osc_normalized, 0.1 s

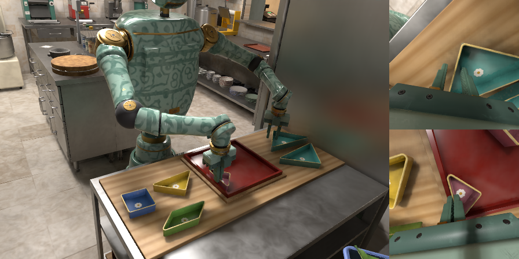R 520 -90 56, 1 9 -100, 14 99 9, 3. L 439 377 40, 0 -1 -100, 85 52 0, 30. Base. Camera 1041 -746 681, -63 62 -47, 67 74 8

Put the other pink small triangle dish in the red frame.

[0.000, -0.001, -0.005, 0.000, 0.000, 0.000, 1.00, -0.001, 0.003, -0.003, 0.000, 0.000, 0.000, 0.46, 0.000, 0.000, 0.000]
